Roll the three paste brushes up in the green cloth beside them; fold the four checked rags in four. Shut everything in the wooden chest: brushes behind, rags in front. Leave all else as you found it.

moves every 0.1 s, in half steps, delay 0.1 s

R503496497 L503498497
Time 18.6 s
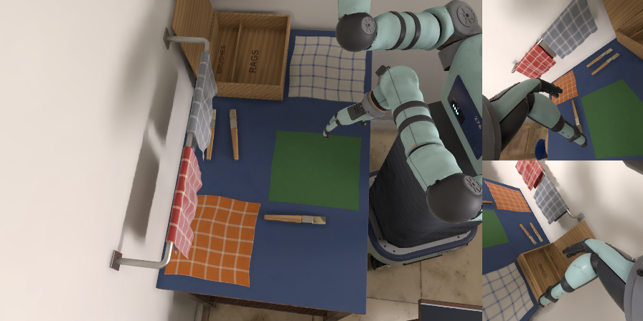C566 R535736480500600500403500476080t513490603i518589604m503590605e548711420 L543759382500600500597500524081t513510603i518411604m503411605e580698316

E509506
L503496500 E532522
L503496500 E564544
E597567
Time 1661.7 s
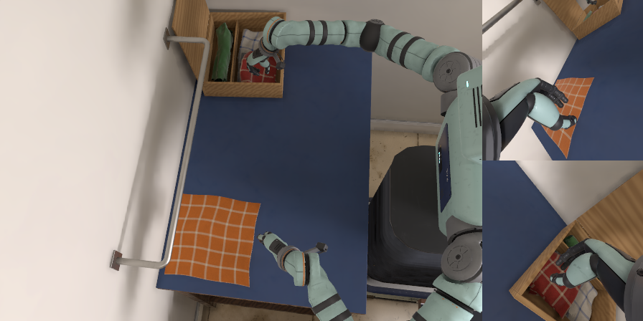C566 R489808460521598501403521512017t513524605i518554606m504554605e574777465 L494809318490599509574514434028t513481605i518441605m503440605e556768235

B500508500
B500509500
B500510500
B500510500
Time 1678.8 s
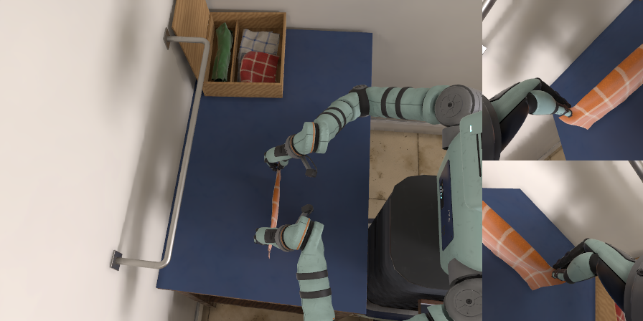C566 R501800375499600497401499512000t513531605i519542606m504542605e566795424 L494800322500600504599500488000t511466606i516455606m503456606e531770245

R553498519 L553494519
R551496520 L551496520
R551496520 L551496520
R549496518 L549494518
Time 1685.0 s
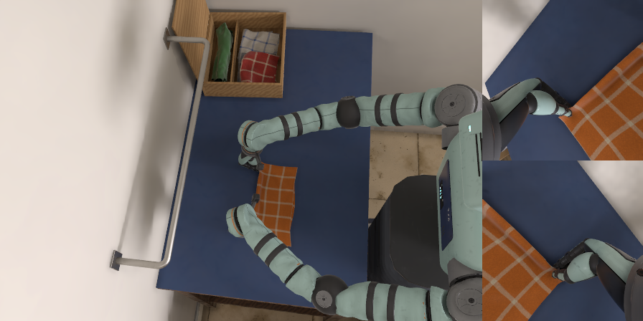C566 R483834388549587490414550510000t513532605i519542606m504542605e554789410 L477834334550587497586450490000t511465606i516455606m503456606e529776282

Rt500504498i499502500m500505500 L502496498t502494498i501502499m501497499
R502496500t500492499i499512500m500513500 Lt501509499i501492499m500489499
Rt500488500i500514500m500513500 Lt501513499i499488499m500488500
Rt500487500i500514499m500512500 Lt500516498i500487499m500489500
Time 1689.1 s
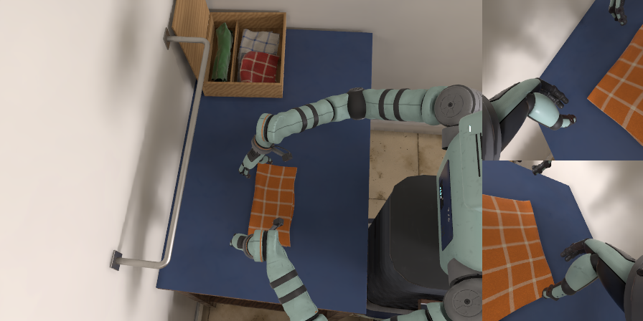C566 R485820381518598507414520454066t512500604i518579605m503579605e561793419 L478817318515599498593485467024t513479605i518442605m503442605e533777246

R516492486499470508500 L514486468501510508500
R516494484497468506500 L516486470501510510500
R516496482497468504500e503508492 L518486469503512508500
R513502478495468505500 L518486471505514507500
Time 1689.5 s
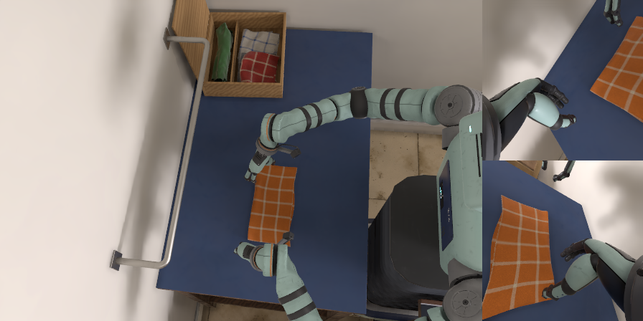C566 R489820377511599509426514434066t512500604i518579605m503579605e563794419 L481814311507600498591493459024t513479605i518442605m503442605e537777237

R511506474495468505500 L521488473505514507500
R511510472494470503500 L522490471503512508500
R512512470494470503500 L522490471505512507500
R512510470494468503500 L525490473505514507500
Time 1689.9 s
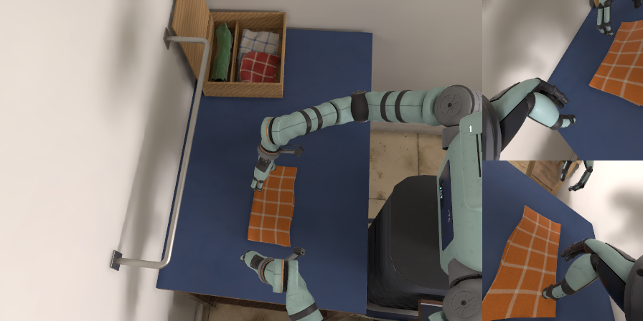C566 R491822371506600507444510418066t512500604i518579605m503579605e563796417 L485812305501600501586500449024t513479605i518442605m503442605e543776227

R511510472494468503500 L525490475505514507500
R511510472492468503500 L523490475505514507500
R511512472492468503500 L523490473505514507500
R511510472494470503500 L523490473505512507500
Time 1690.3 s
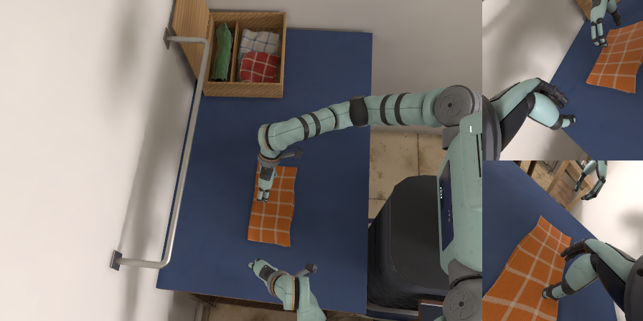C566 R493825365502600503466504406066t512500604i518579605m503579605e562797413 L490810299495600505580507440024t513479605i518442605m503442605e550775219

R511510474496472502500 L521490475505512507500
R510506481496476502500 L518492480503510506500
R506502487496484502500 L512494486502506504500
R503500496498492500500 L507494495500504502500
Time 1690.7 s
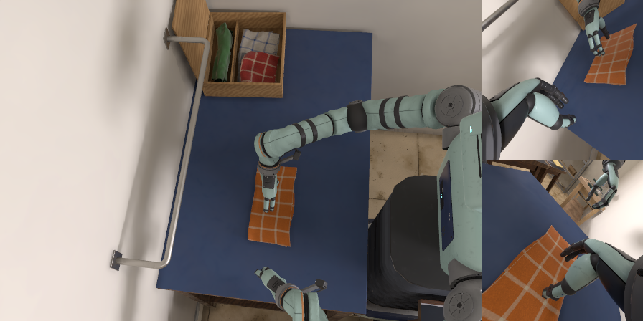C566 R494827360500600501486501401066t512500604i518579605m503579605e561797410 L493809294490599509574513434024t513479605i518442605m503442605e556774213

R502498500
L502498502500500500500
hold
hold
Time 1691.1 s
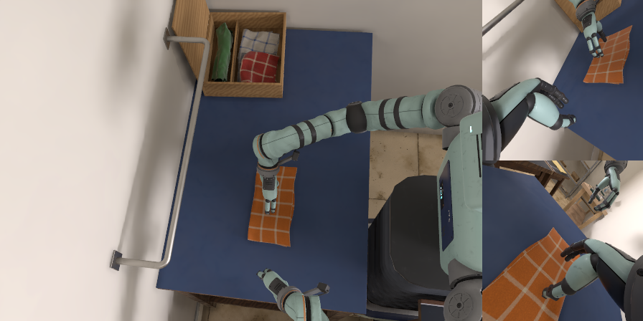C566 R494828359500600500488500401066t512500604i518579605m503579605e560797410 L494809293490599509574514434024t513479605i518442605m503442605e556773213

hold
L502496502
R502498504
hold
hold
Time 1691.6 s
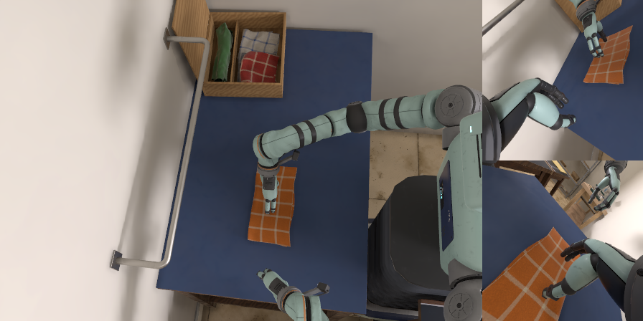C566 R494828359500600500488500401066t512500604i518579605m503579605e560797410 L494809294490599509574514434024t513479605i518442605m503442605e556773213

hold
R502500500
R502506500
R502512500
R502516500
